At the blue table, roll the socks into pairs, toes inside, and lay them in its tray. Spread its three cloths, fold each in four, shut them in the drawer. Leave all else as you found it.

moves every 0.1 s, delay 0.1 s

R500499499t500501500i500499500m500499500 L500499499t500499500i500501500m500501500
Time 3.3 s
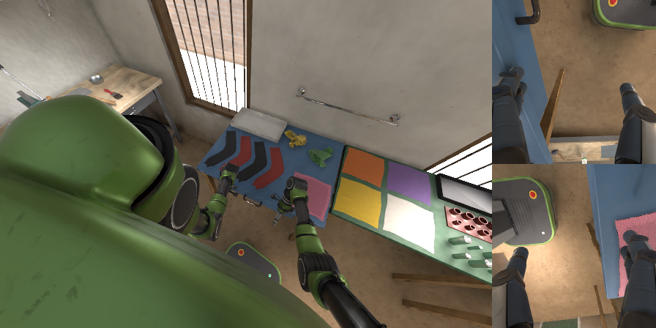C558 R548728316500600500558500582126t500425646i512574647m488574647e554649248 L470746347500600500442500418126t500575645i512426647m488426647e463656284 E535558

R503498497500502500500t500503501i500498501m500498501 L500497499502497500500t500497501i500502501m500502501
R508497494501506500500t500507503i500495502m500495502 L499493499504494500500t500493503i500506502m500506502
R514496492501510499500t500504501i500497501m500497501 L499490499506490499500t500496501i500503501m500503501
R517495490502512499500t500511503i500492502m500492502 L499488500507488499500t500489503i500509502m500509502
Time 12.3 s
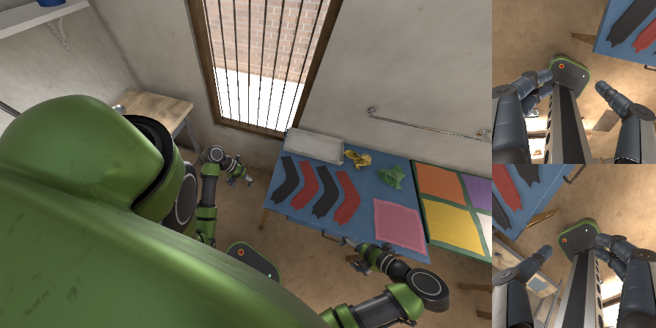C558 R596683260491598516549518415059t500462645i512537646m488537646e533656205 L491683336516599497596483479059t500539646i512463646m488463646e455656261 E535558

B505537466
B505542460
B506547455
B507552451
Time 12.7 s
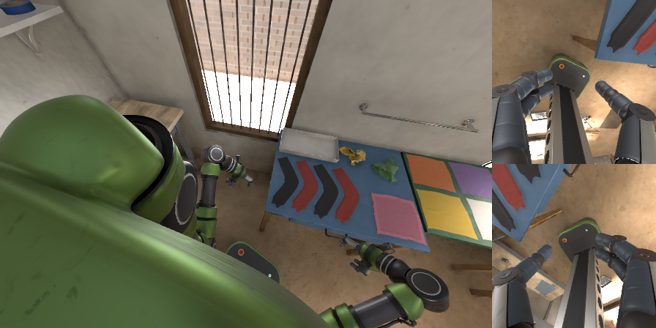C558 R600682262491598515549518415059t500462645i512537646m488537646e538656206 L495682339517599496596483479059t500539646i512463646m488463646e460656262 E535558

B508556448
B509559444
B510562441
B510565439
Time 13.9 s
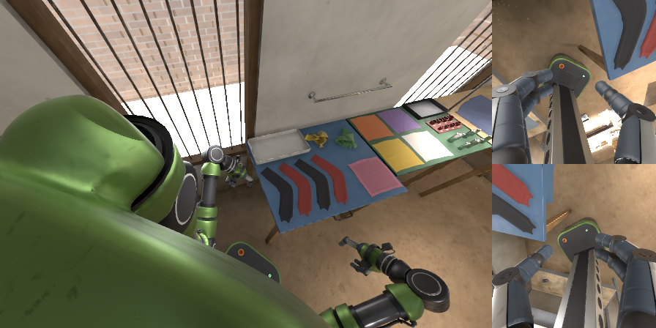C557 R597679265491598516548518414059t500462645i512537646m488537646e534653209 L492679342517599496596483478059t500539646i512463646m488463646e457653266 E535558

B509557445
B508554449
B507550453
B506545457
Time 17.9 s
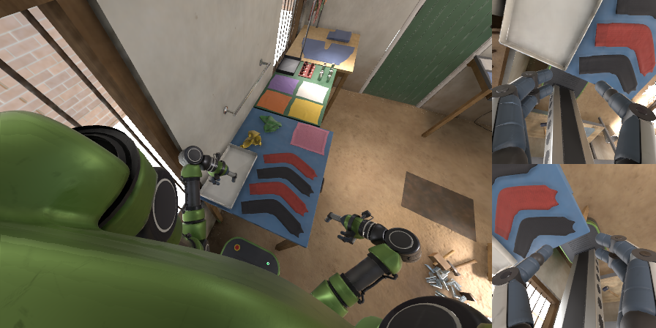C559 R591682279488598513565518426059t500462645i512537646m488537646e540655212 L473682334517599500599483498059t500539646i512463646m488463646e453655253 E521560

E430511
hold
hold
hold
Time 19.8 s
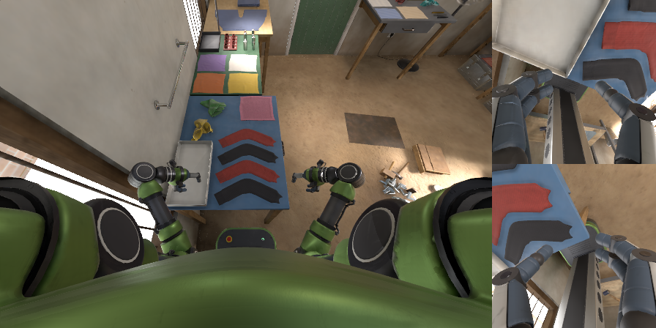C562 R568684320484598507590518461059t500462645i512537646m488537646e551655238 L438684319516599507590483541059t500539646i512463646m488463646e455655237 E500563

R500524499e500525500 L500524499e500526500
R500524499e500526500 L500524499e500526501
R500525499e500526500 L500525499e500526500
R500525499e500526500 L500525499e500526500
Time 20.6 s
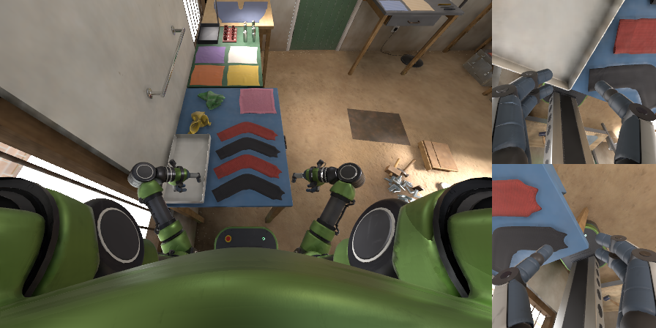C564 R566685315484598507590518460059t500462645i512537646m488537646e549657233 L436685315516599507590483540059t500539646i512463646m488463646e454657232 E500563

R500520499e501526501 L500520499e499526502
R500514500e501521502 L500514500e499521502
Re501512502 Le499512502
hold
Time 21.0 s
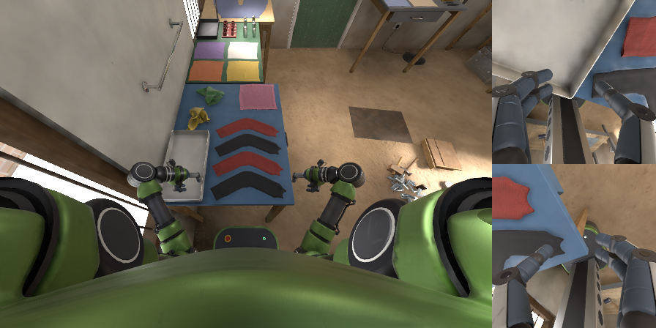C563 R565679319484598507590518460059t500462645i512537646m488537646e547652238 L435679320516599507590483539059t500539646i512463646m488463646e451652238 E500563

hold
R499500500 L501500500
R495500508 L505500508
R490500518500500499500 L509500518500499501500
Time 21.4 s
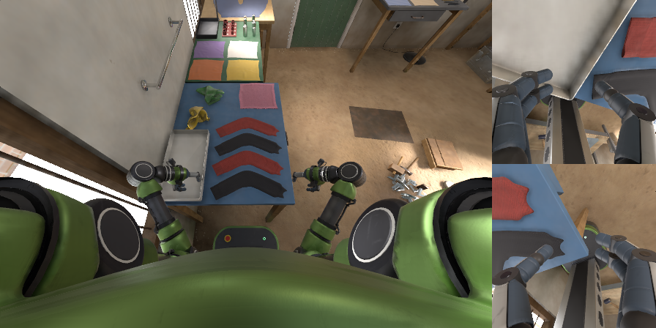C563 R565678320484598507590518460059t500462645i512537646m488537646e547651238 L435678321516599507590483539059t500539646i512463646m488463646e451651238 E500563

R486500527 L513500527
R484500532499500498500 L515500532499499501500
R483500535 L517500535499499501500
R483499537t500501500 L518500537499499502500t500499500i500500501m500500501
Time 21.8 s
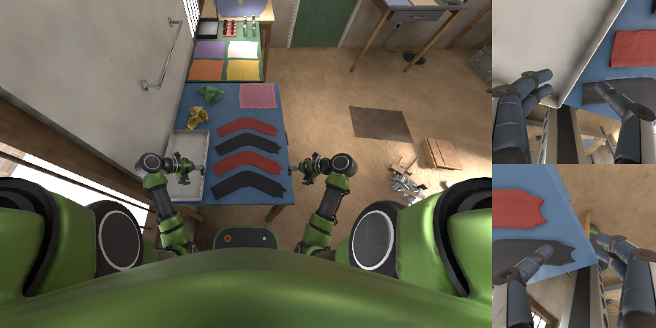C563 R560678329486599506590516460059t500462645i512537646m488537646e551652242 L440678330514599506590484540059t500539646i512463646m488463646e448652243 E500563

R483499539500500498500i500499500m500499500 L519499539500499502500
R482499540i500500501m500500501 L519499540500499502500
R482499541500500498500t500504499i500497500m500497500 L519499541t500496499i500504499m500504499
R482499543500500498500t500501500i500500501m500500501 L518499542500498502500t500499500i500501500m500501500
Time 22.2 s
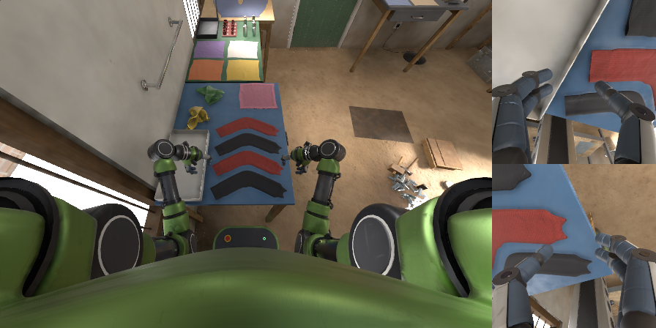C564 R552682336488599505591513460058t500462645i512537647m488537647e554657245 L444682336512599505590487542058t500538646i512463647m488463647e442657245 E500563

R483499544i500499500m500499500 L518499544i500501500m500501500
R483499544500500498500 L518499544500498502500
R484500544499500498500 L517499545
R485499545499500498500t500501500 L517499545500499502500t500499500i500501500m500501500
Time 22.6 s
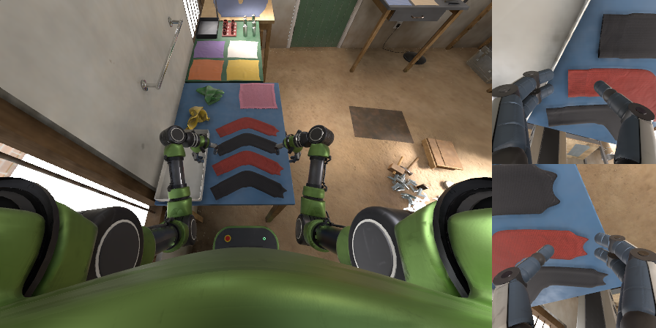C564 R546683351490599504591511460056t500463645i512536647m488536647e556655259 L450682352509599504589490544056t500537646i512464647m488464647e440655258 E500563

R486499545500500498500i500499500m500499500 L516499545499499502500
R487499544500500498500 L515499545499498502500
R488499543500500498500t500504500i500496500m500496500 L513499544500498502500
R490499543500500498500t500501500i500499500m500499500 L512500543500498502500t500499500
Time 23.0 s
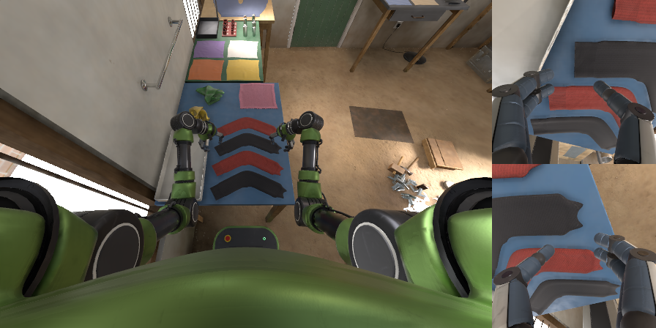C564 R541683367493600503591507460054t500464645i512535647m488535647e555651273 L456683368507600503589493546055t500536646i512465647m488465647e441652273 E500563

R491500542500500498500t500505499i500496499m500496499 L511500542500499502500t500495499i500504499m500504499
R492501541500500498500t500501500i500499500m500499500 L511502542500499502500t500498500i500502500m500502500
R493506539500500498500 L510506540500500502500t500493499i500505499m500505499
R494511537500500498500 L509511538500500502500t500500501i500500501m500500501
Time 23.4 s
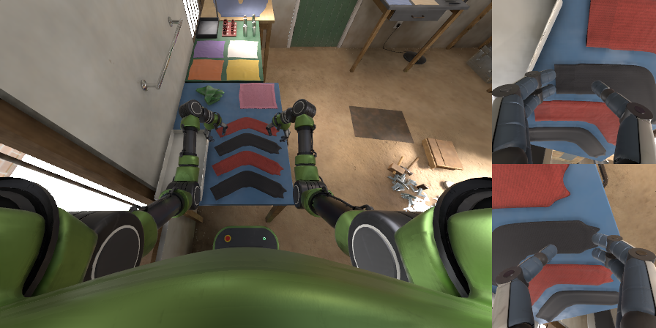C564 R538683382495600502591505460048t500467645i512533646m488533646e554645287 L460683383504600502588495547049t500533645i512467646m488467646e442646287 E500563

R495516536500500498500i500499500m500499500 L508516536500500502500i500501500m500501500
R496519534500500498500i500499500m500499500 L507520534500500502500t500501500
R497521531500500498500t500505499i500496499m500496499 L506522532i500501500m500501500
R497522529t500502500i500498500m500498500 L505522529500500501500t500499499
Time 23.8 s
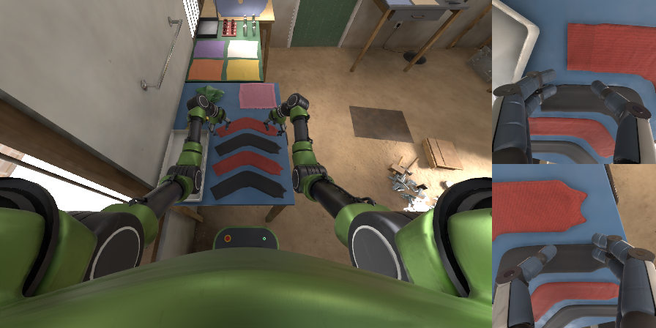C564 R536689395498600501592502460049t500467645i512532647m488532647e553637299 L462689396502600501588498547047t500532646i512468646m488468646e444638299 E500563

R498521526500500498500t500506499i500495499m500495499 L505520527500500501500t500499500i500501500m500501500
R498518523t500499500i500500501m500500501 L504517523500500501500
R499512514i500501500m500501500 L503511515
R500505506t500497501
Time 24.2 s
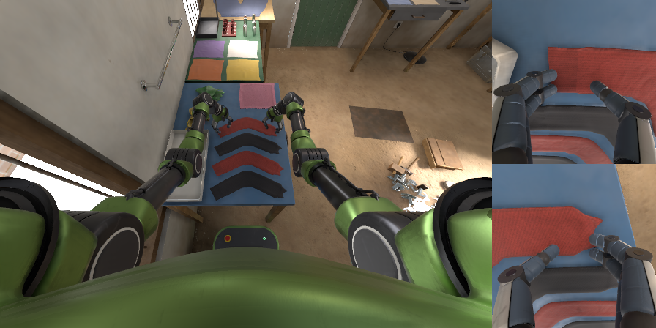C564 R536697404500600500592500460042t500470645i512529646m488529646e553627310 L464697405501600500588499547046t500531645i512469647m488469647e445627310 E500563

hold
hold
hold
hold
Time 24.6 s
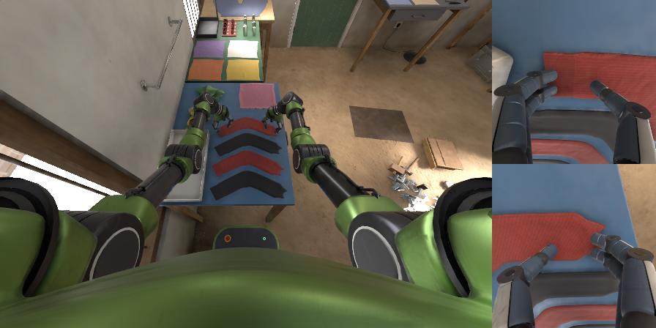C564 R536698405500600500592500460046t500468646i512531646m488531646e552625313 L464697406501600500588499547045t500531645i512469647m488469647e445625312 E500563

hold
R499501499 L500501499
R499502499 L500502498
R499504499 L500504498
R499505499 L500505498
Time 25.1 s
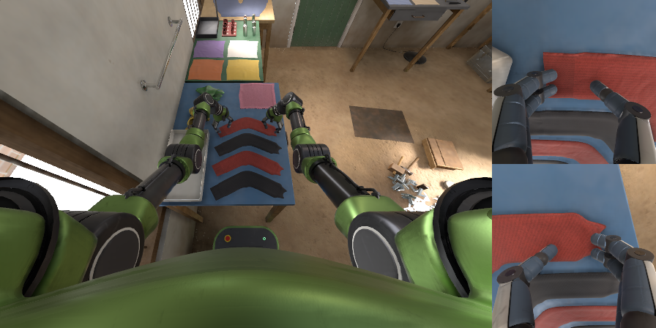C564 R536698405500600500592500460046t500468646i512531646m488531646e552624313 L464698406501600500588499547045t500531645i512469647m488469647e445625312 E500563

R499506498 L500506499
R499506498 L500506498
R500505499 L500506498
R500504499 L500505498
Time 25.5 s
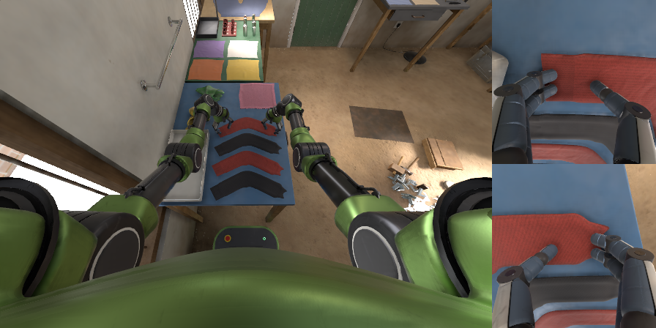C564 R535701405500600500592500460046t500468646i512531646m488531646e552624314 L464700406501600500588499547045t500531645i512469647m488469647e445624313 E500563

R500503498
hold
Lt500501500
Rm500499501
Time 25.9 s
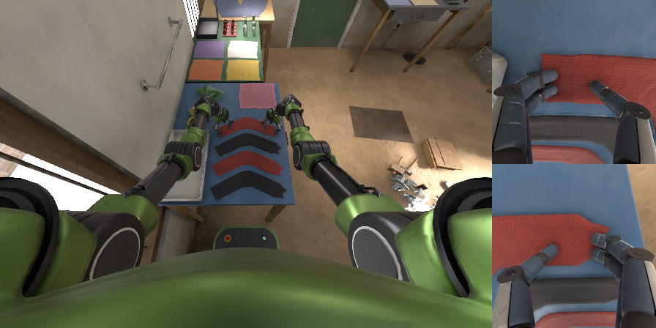C563 R538697413500600501591500459045t500468646i512531646m488531646e554618322 L467696414500600500589499547045t500531645i512469646m488469646e447618322 E500563

Ri500499501 Li500501500
Rt500502500i500497501m500497501 L500503498500500500500t500498500i500503500m500503500
R499502499t500505499i500497500m500497500 L501502499t500495499
R498502499t500511497i500493498m500493498 L502502499t500490498i500507499m500507499
R497502499t500515496i500490497m500489497 L502502499t500486496i500510498m500510498
R497501499i500490498m500490498 L503501499t500488497i500510498m500510498
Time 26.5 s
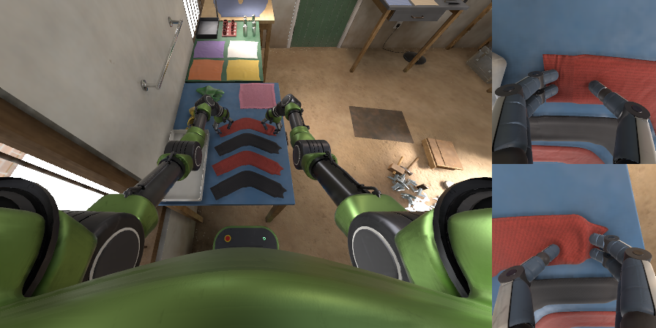C564 R535701406500600500592500460038t500473645i512528646m488528646e552622316 L464701407500600500588500547039t500527644i512471646m488471646e445623315 E500563

R497500499t500508498i500492499m500492499 L503501499t500491498i500508499m500508499
R497499499t500506499i500494499m500494499 L503500499t500494499i500507499m500507499
R497499499t500505500i500495500m500495500 L503500499t500495500i500506500m500506500
R497499500t500505500i500495500m500495500 L503500500t500495500i500505500m500505500
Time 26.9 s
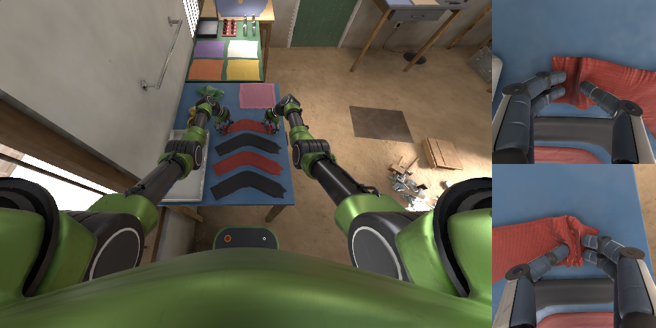C564 R534702406500600500592500460016t500485642i512518644m488518644e552622315 L465701407500600500588500547017t500515642i512482644m488482644e446622315 E500563

R497499500t500505500i500495500m500496500 L503499500t500495500i500505500m500505500
R497499500t500505499i500495499m500495499 L503499500t500495499i500505500m500505500
R497499499t500505499i500496499m500495499 L503499499t500495499i500505500m500505500
R497499499t500504499i500496500 L503499499t500495499i500504499m500504499
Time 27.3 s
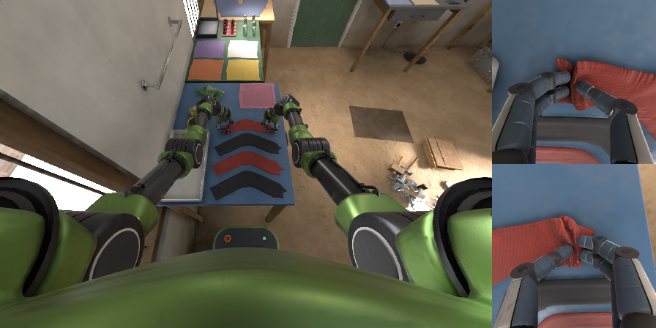C564 R533702407500600500592500460005t500490642i512512644m488513644e551620316 L466702408500600500588500547006t500510642i512488644m488487644e446621316 E500563

R497499499t500504499m500496500 L503499499i500504499m500504499
R497499500i500497500 L503499500t500496499i500504499m500504499
R497499499t500503500i500497500m500497500 L503499500
R497499499t500504499i500496499m500496499 L503499500t500496499
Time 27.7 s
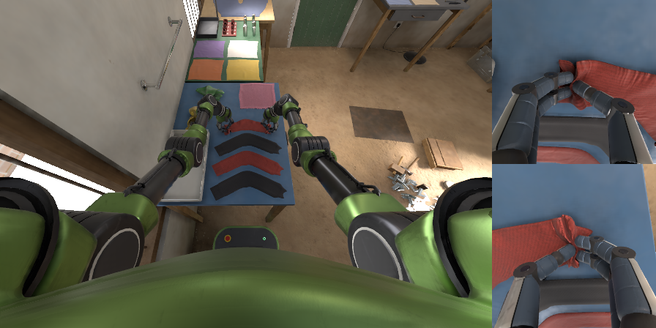C564 R532702407500600500592500460000t500493641i512509644m488509644e551619317 L467702408500600500588500547000t500507641i512491644m488491643e447620317 E500563

R497499499 L503499499i500504499m500504499
R497499499t500504499i500496499m500496499 L503499499
R497499499 L502499499t500496499
R497499499t500505499m500495499 L502499499i500504499
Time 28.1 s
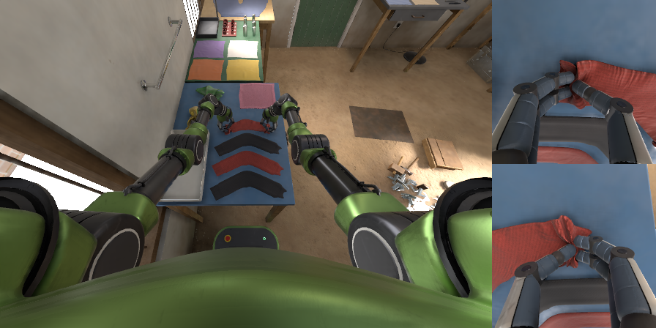C564 R531702408500600500592500460000t500494642i512508644m488509644e550618318 L468702409500600500588500547000t500506642i512492644m488491644e447618318 E500563

Rt500505498i500495499 Lm500505499
Li500505499
Rm500494498 Lt500495498
Rt500506498i500495498 L500500498
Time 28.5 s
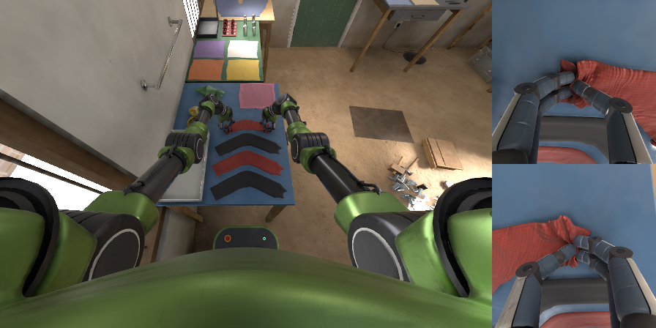C564 R530702408500600500592500460000t500494642i512508645m488509645e550617319 L469701409500600500588500547000t500506642i512492644m488491644e448617319 E500563

Li500505498m500506498
hold
Ri500494498m500494498
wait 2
R500494497t500507497m500493498 L501494497
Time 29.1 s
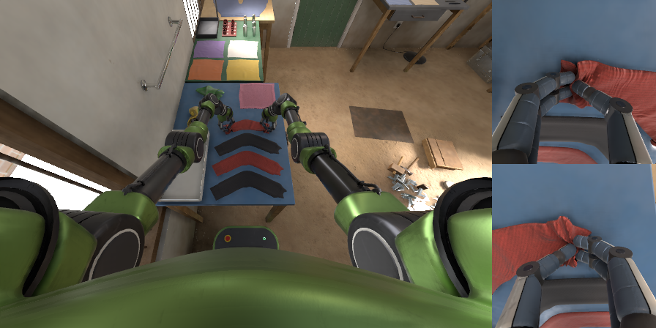C564 R530702408500600500592500460000t500494643i512508645m488508645e550617319 L469702409500600500588500547000t500506642i512492644m488492645e448616319 E500563

R499488497 L501487497
R499482496 L501482496t500494498
R499478496i500494498 L500478495
R499477494 L501477493
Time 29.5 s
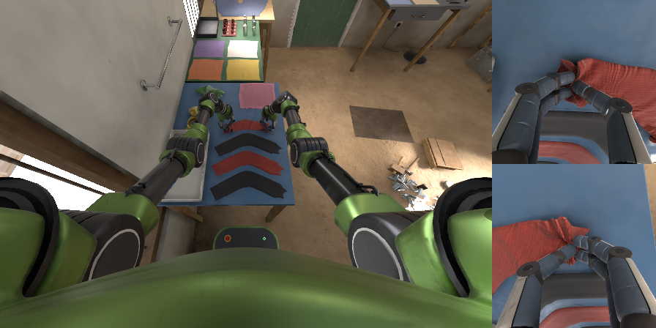C564 R531697409500600500591500460000t500494643i512507645m488508645e550620318 L470697410500600500588500547000t500506642i512492644m488492645e448620318 E500563

R499477493 L501477493i500505498
R499478492 L501478492i500506498m500506498
R499478492i500494497m500493497 L501479492
R499480490 L501480491t500494497
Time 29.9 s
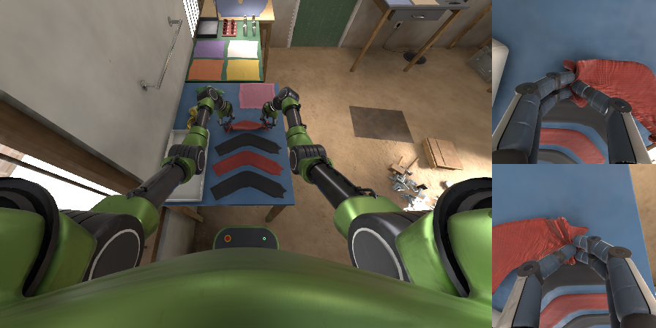C564 R530690406500600501592500460000t500494643i512507645m488508645e550625312 L470690406500600500588499547000t500506643i512493645m488492645e448625312 E500563

R499481489 L501481490
R499483487t500508497 L501483487
R499484486 L501484486
R499486483 L501485482
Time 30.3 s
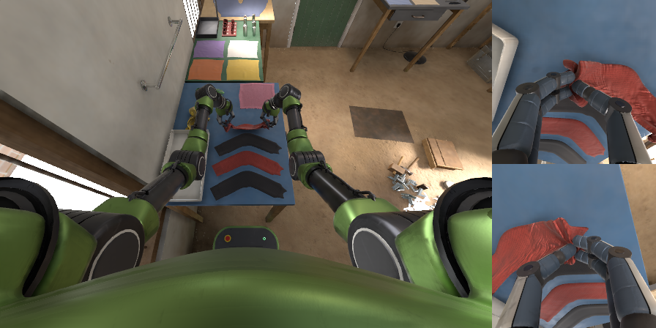C564 R529684402500600501592500460000t500494643i512507645m488508645e550629308 L470684403500600501588499547000t500506643i512493645m488492645e448629308 E500563

R499486480 L501485480
R499487476 L501487476
R499487474 L500488474
R499488472 L500489472
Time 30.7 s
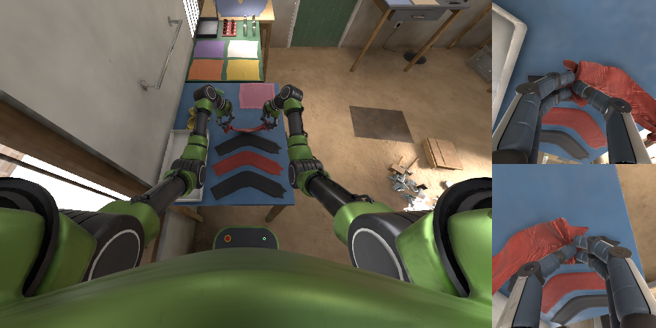C564 R529679395500600501592500460000t500495643i512507645m488508645e550634303 L470679396500600501588499547000t500506643i512493645m488492645e447634303 E500563

R500490471 L500490471
R500492470 L501492470
R500494470 L500494470
R500496472 L500496472
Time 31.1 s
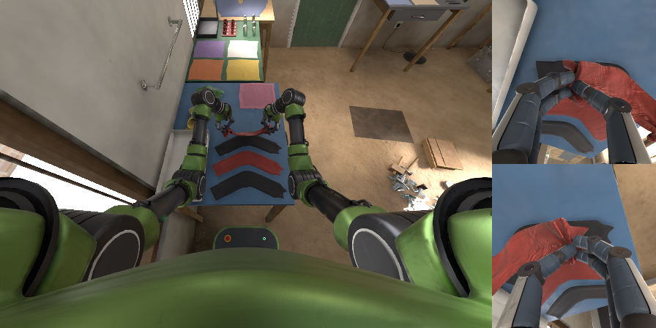C564 R529676386500600501592500460000t500495643i512507645m488508645e550640295 L470676387500600501588499547000t500506643i512493645m488492645e447640295 E500563

R500498473 L500497474
R499499475 L500499475
R499500475 L500500475
R500500476 L500500476
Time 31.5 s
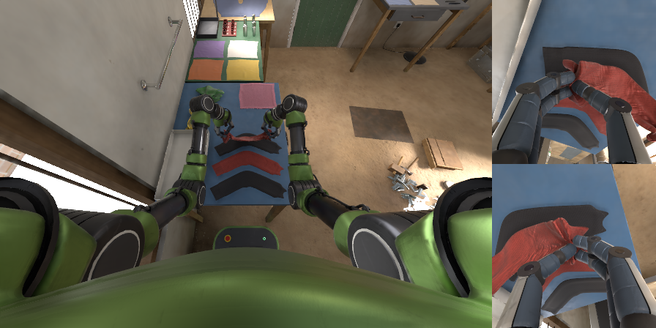C564 R529675377500600501592500460000t500495643i512507645m488508645e550645288 L470675378500600501588499547000t500506643i512493645m488492645e447645288 E500563

R500500477 L500500476
R500500477 L500500477
R500501478 L500501478
R500501479 L500501480
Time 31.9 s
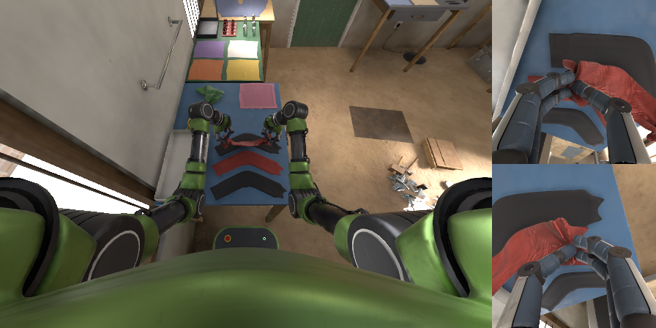C564 R529676369500600501592500460000t500495643i512507645m488508645e550648281 L470676370500600501588499547000t500506643i512493645m488492645e446648281 E500563

R500502481 L500502480
R500501482 L500502482
R501501484 L500502484
R501501488 L500501489
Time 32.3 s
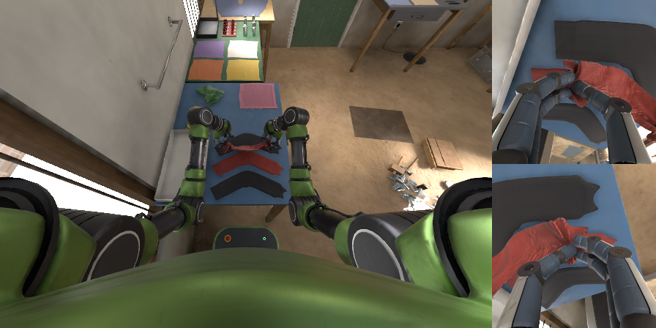C564 R529676362500600501592500460000t500495643i512507645m488508645e551651275 L470676363500600501588499547000t500506643i512493645m488492645e446651275 E500563

hold
R500500498
hold
hold
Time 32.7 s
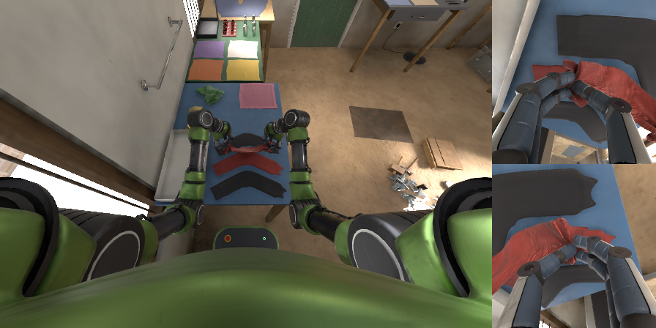C564 R529677361500600500592500460000t500495643i512507645m488508645e551652273 L470677362500600500588500547000t500506643i512493645m488492645e446652273 E500563

hold
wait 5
R500503500 L500503499
R500507500 L500507500
R500510500 L499511500
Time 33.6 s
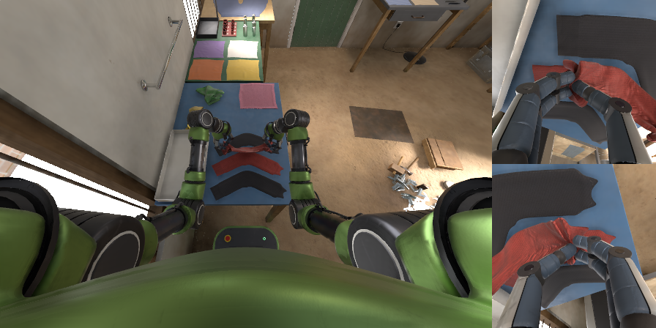C564 R529677361500600500592500460000t500495643i512507645m488508645e551652273 L470677362500600500588500547000t500506643i512493645m488492645e446652273 E500563

R499512500 L499512500
R499513500 L499513500
R500513499 L500513499
R500513499 L500513499
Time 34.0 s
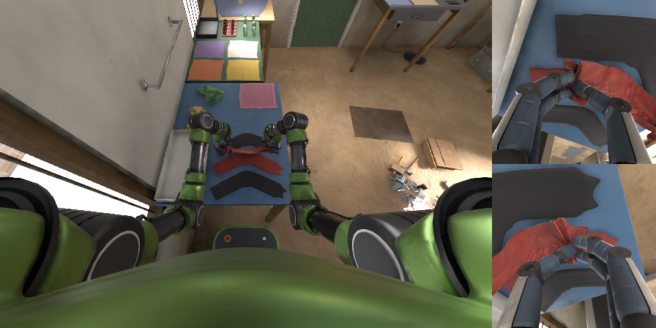C564 R529681361500600500592500460000t500495643i512507645m488508645e551652272 L470681362500600500588500547000t500506643i512493645m488492645e446652272 E500563

R500513499 L500512499
R500512496 L500512497
R500512493 L500512493
R500511489 L500511489
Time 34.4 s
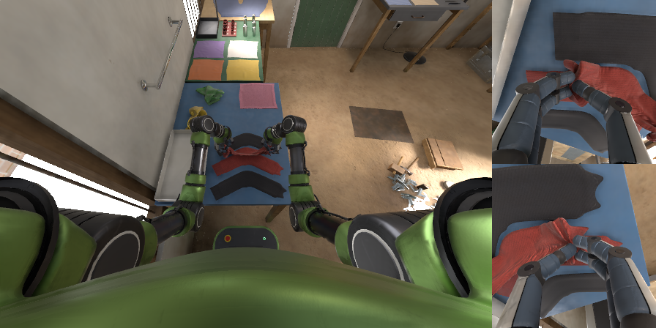C564 R529686361500600500592500460000t500495643i512507645m488508645e551653270 L470686362500600500588500547000t500506643i512493645m488492645e445652270 E500563

R500511486 L500511485
R500510484 L500511484
R500510484 L500510484
R500510484 L500510485
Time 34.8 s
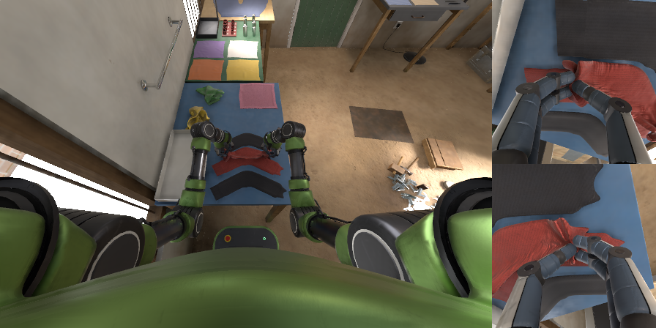C564 R529690357500600500592500460000t500495643i512507645m488508645e551654265 L470690358500600500588500547000t500506643i512493645m488492645e445654265 E500563

R500510485 L500509485
R500509485 L500509485
R500508486 L500508486
R501508487 L500508486
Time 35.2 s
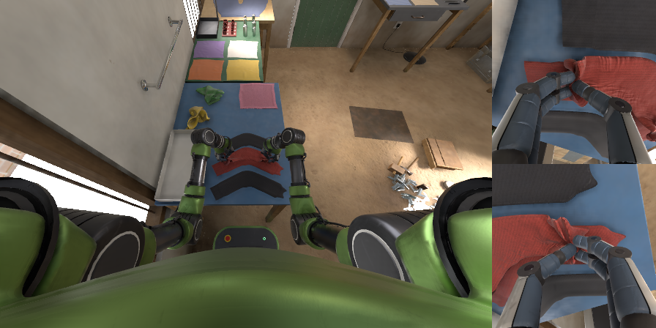C564 R529694352500600500592500460000t500495643i512507645m488508645e552655260 L470694353500600500588500547000t500506643i512493645m488492645e445655260 E500563

R501508488 L499508487
R501508488 L499508488
R501507489 L499508489
R500507490 L499507490
